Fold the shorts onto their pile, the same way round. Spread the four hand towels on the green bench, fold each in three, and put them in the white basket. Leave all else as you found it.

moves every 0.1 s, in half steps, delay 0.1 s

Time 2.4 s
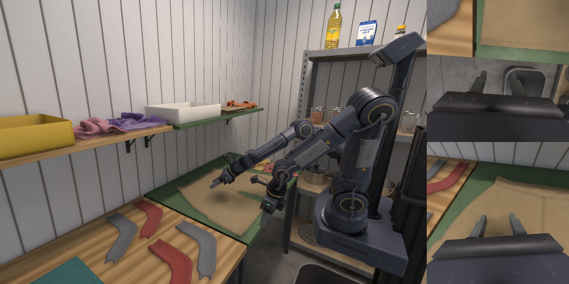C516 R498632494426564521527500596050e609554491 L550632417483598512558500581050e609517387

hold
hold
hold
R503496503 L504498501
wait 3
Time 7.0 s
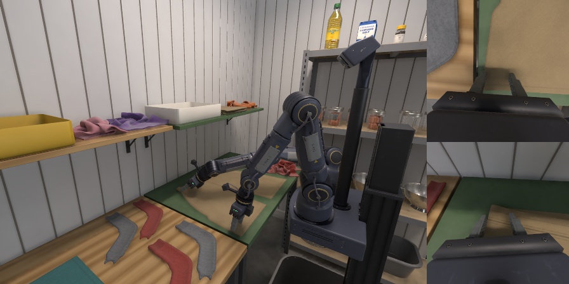C516 R458645509429564531540500592050e576592502 L524646429484598512558500581050e570520409

R503504501 L503502501
R504506501 L503502501
R504504501 L503504501
R504504501 L502504499
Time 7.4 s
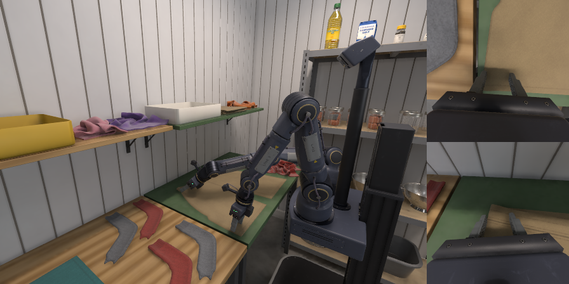C516 R458646509429564531540500592050e576594502 L524647429484598512558500581050e569520409

R504506501 L502504499
R504506501 L503502501
R504506501 L504504501
R504506501
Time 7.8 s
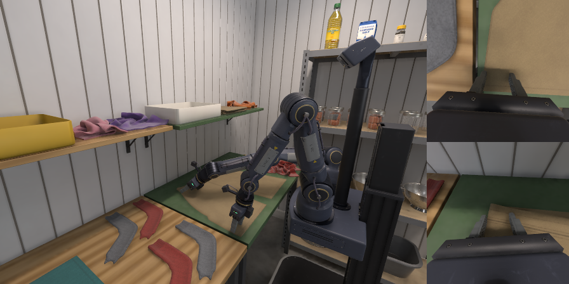C516 R458647509429564531540500592050e576594502 L524648429483598512558500581050e568521409

R504508501 L502502499
hold
hold
hold
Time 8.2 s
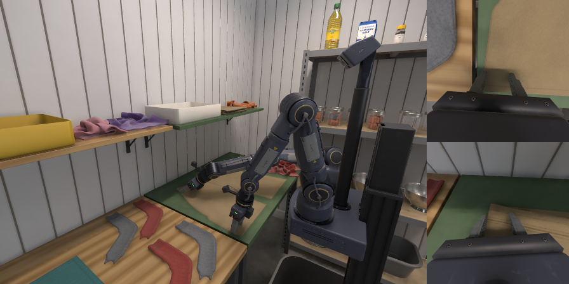C516 R458647509429563531540500592050e576595502 L524648429483598512558500581050e567521409

R505506503497500499492 L503502501498498501492
R506506504 L503502503
R506506506499500498490 L506502504500500500490
R507506508 L506502506501500502490
R506506506499500498490 L506502504501500502490
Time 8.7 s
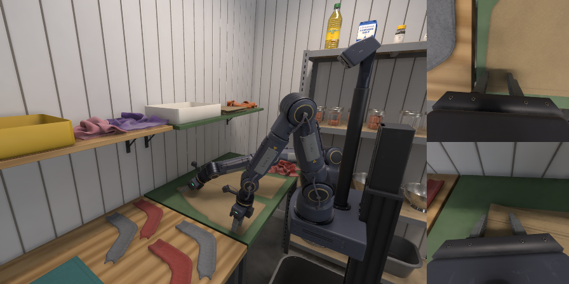C516 R458647510429563531540500592040e576593503 L525648429483598512558500582036e567521410

R506506506497500499490 L506502506
R506506506497500499490 L506502504500500500493
R507508508 L508502506
R508508506499500498492 L508502504498500501493
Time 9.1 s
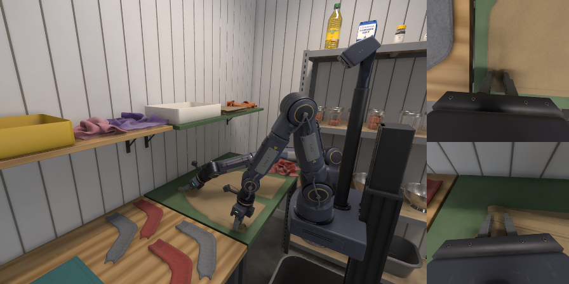C516 R458647511429564530539500592024e576592503 L525648430483598513558500582024e568521410

R509506508 L508502506
R507508508499502498493 L506504506499502498494
R508506510 L506502506
R507508508499500498496 L506502504500500500495
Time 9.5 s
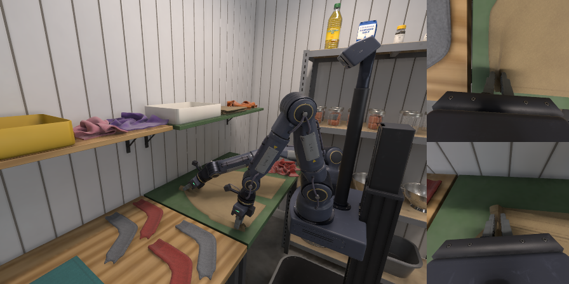C516 R459647511429564530540500592011e576590504 L526648431483598512558500582012e568521411

R508508510 L508502506
R507506508 L508502506
R508506510 L508504506
L508502506
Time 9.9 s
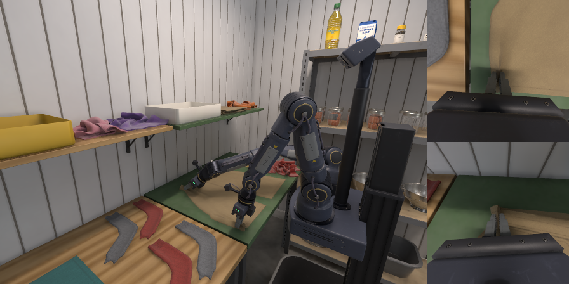C516 R459647512429564530539500592007e576588505 L526648432482598512558500582007e568520411

hold
R504508507
L504504501
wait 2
R506496506502502499500 L507488502
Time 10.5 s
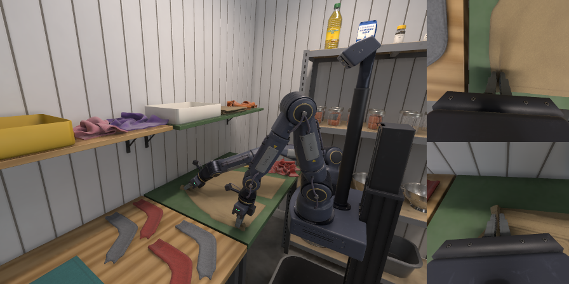C516 R460647513429564530539501592007e576587506 L527648433482598512558500582007e568520412

R507484508502504499500 L508472506
R511468513500506500500 L513452513499502498500
R514456516500506500500 L519438519
R515452518500504500500 L521432525
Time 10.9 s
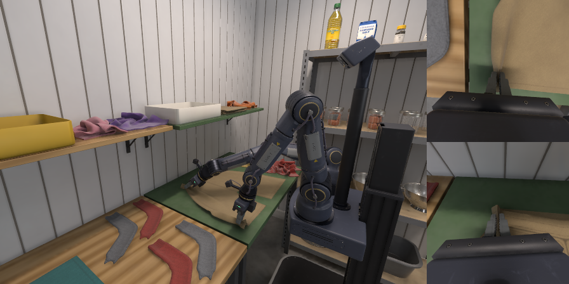C516 R460644514430564532541500591007e576584506 L528643434483598512558500581006e574518409

R517456518500504500500 L522432528
R518460521500506500500 L525436532
R519464525500506500500 L529442535
R520464529500506500500 L531444540
